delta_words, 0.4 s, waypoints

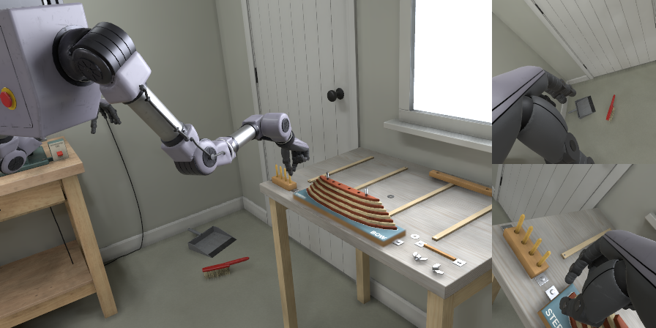R 95 557 1327, 0 100 -1, 57 0 82, 8, tips 15 29 124, 22 62 125, 5 43 74, -11 40 66, -27 37 60. L -588 369 1527, 0 100 1, -51 1 -86, 96, tips 15 12 123, 26 -105 124, 5 -106 125, -16 -106 122, -39 -100 104. Base. Camera 661, -5 36 93, 99 13 0

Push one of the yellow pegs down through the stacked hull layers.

R away 2 tipaway 0 open 3t500499501i500503501m500500500r500500500l500500500 L left 1 away 1 tipaway 0t500500500l500499499 B545558462
